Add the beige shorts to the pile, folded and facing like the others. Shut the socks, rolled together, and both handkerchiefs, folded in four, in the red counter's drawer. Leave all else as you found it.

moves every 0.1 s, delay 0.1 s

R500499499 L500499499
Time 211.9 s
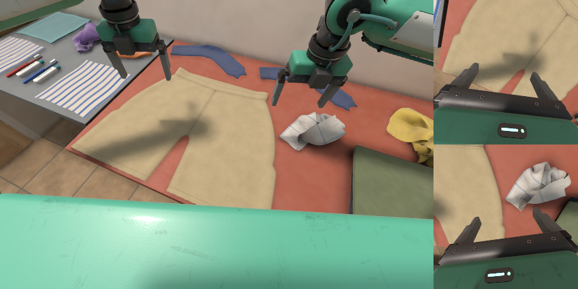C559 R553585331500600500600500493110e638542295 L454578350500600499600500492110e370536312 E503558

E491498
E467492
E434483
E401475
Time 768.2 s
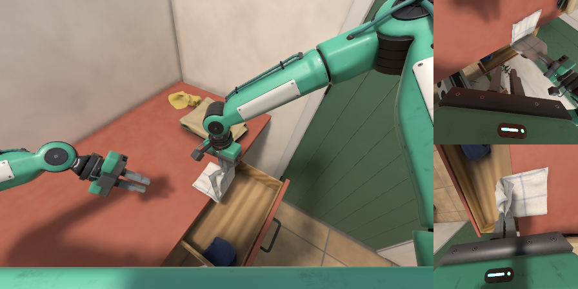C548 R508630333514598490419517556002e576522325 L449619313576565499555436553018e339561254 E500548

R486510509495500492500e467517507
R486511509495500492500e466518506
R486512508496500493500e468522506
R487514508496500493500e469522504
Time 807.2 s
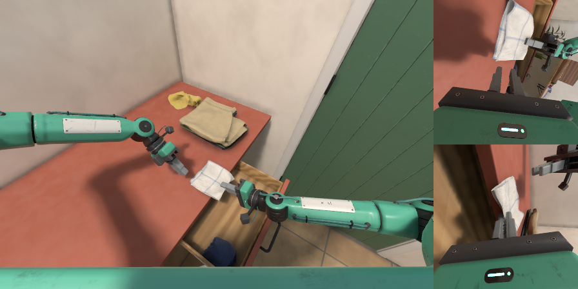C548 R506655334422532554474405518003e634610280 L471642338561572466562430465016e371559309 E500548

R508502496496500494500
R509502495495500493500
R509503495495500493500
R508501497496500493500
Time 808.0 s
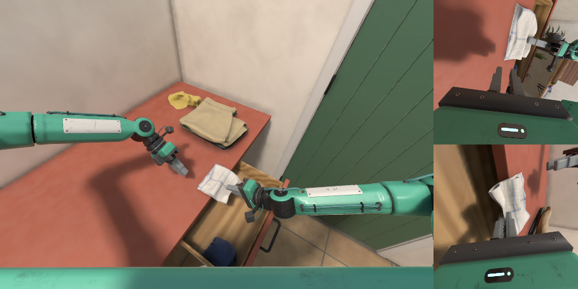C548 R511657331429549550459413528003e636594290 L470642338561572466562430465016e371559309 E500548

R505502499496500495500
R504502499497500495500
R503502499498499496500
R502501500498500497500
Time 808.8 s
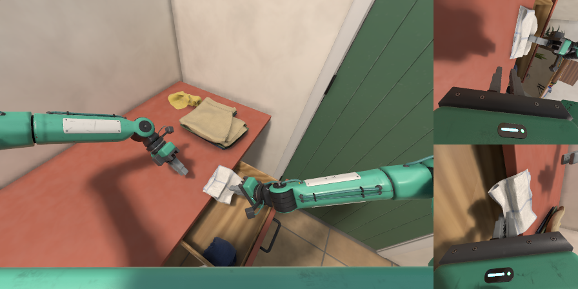C548 R515659331435562545449421535003e634585297 L470642338561572466562430465016e371559309 E500548

R503502500499500498500
R505503501497500496500
R506505502496500495500e494482514
R508507502495500493500
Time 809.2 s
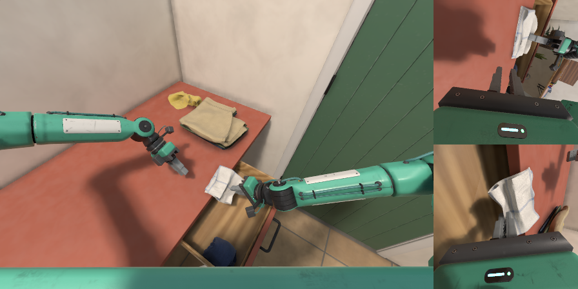C548 R516660332438566543446425538003e633583298 L470642338561572466562430465016e371559309 E500548

R510509502495500492500
R510509503495500492500
R510510504494500492500
R510510505494500491500
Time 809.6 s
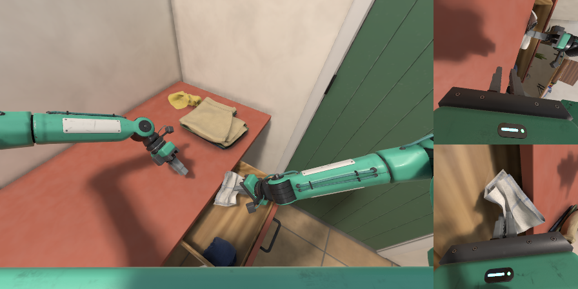C548 R520664333445575538439434543003e630575305 L470642338561572466562430465016e371559309 E500548

R510511505494500491500e484483516
R510512504495500491500e488488512
R510512503495500491500e489492510
R509513502494500491500e488498509
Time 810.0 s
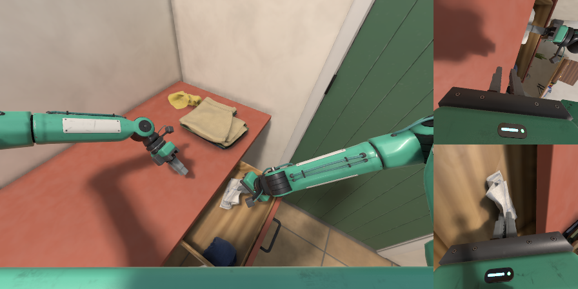C548 R525670335456584531431446548003e624568310 L471642338561572466562430465016e371559309 E500548

R508514501494500492500e490499508
R507513500495500493500e489500508
R505511498496500494500e490501507
R504508498497500495500e494503504
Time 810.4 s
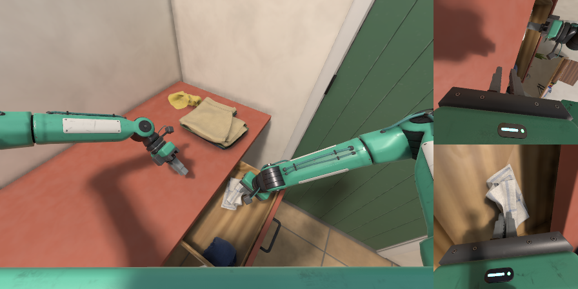C548 R528676336466591523425458552003e620568314 L470642338561572466562430465016e371558309 E500548

R502504498e496503502
R501502498499500499500e496502502
R501501499500500499500e498502501
Re499500501
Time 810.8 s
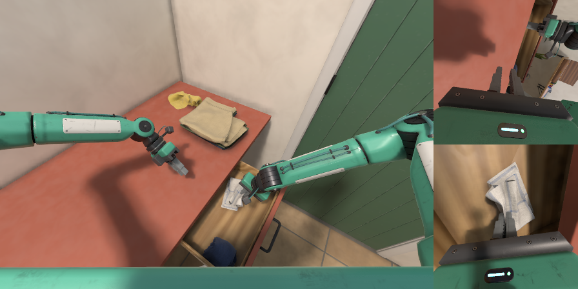C548 R529678335469593521424463553003e619569315 L470642338561572466562430465016e371559309 E500548

hold
R500498499
R499495500e498499501
R499492500499500499500e500499500
R499489500498500498500e501500499
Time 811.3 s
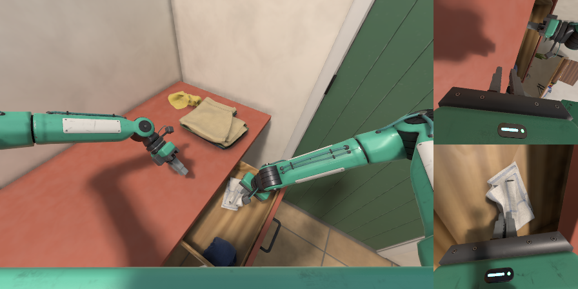C548 R529677336469593521424463553003e619569315 L470642338561572466562430465016e371559309 E500548

R499486500498500497500e502498499
R499482500497500496500e501495500
R499480500496500495500e495490504
R500483499496500494500
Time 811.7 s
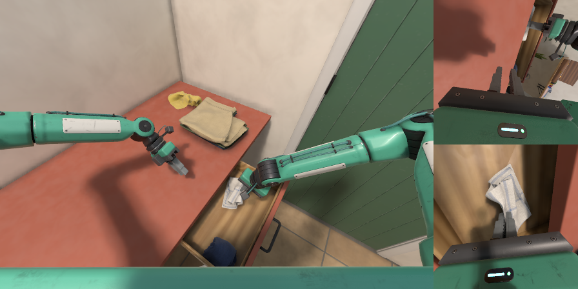C548 R528672336473595518422468554003e620568314 L470642338561572466562430465016e371559309 E500548

R500486499497500495500
R501490499498500496500
R501493499498500497500
hold
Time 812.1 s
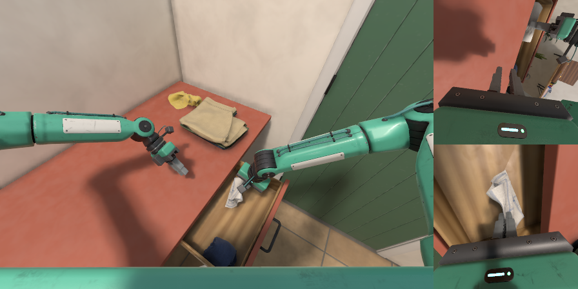C548 R529666336480597514420476555003e617563316 L471642338561572466562430465016e371559309 E500548

R500498499
hold
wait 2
R502500499500499499500
R504502498499499498500
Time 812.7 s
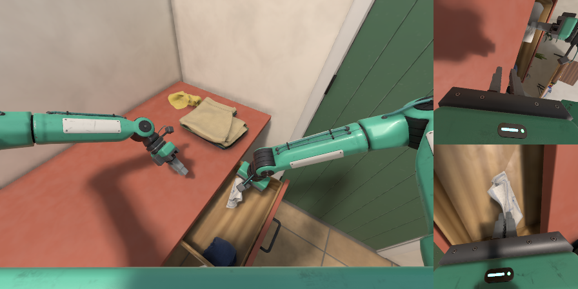C548 R528665336481597512420478555003e617562317 L471642338561572466562430465016e371559309 E500548

R505503497498498498500
R506504496498497497500
R508506496498496495500
R509508496497496494500e496507502
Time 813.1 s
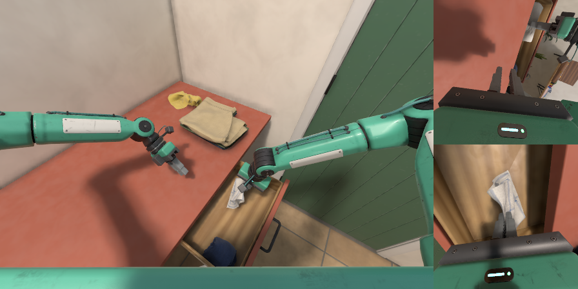C548 R530666335484598510417482553003e616561317 L470642338561572466562430465016e371559309 E500548

R509508496497496495500e499510500
R510509495497496495500e499509500
R510510495497496494500e493508503
R509510496497496493500
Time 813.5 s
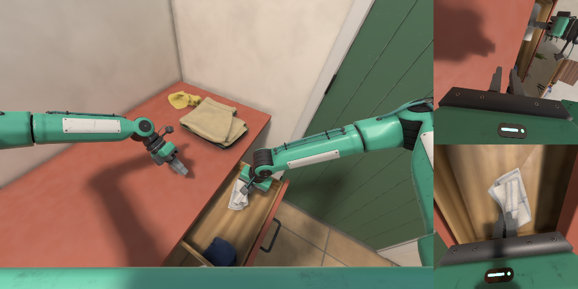C548 R534670334492600504413491549003e615564317 L471642338561572466562430465016e371559309 E500548

R509511496496496493500
R508511496496497494500e495511502
R508511496497497493500e495516501
R508512496498497493500e494513502
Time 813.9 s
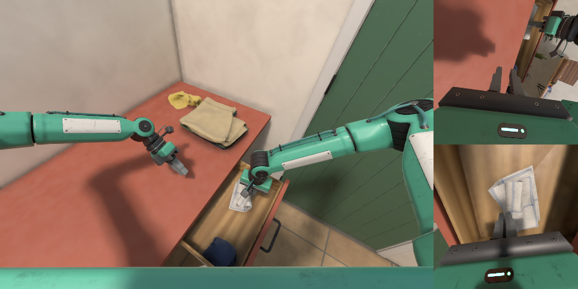C548 R538675332501600499410502544003e613567319 L471642338561572466562430465016e371559309 E500548

R506510496498498494500e492510503
R505509497498499495500e491506504
R503506498498499496500e492503504
R502504498
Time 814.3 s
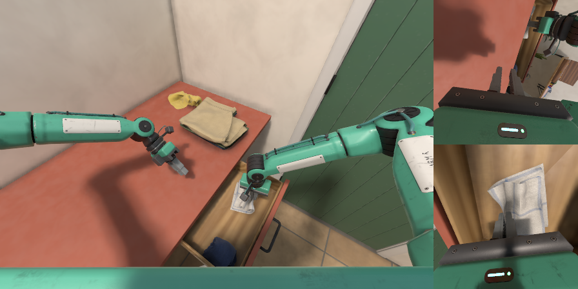C548 R541680331510599495409511541003e610571320 L471642338561572466562430465016e371559309 E500548

R502502499500499499500
hold
R500500499
hold
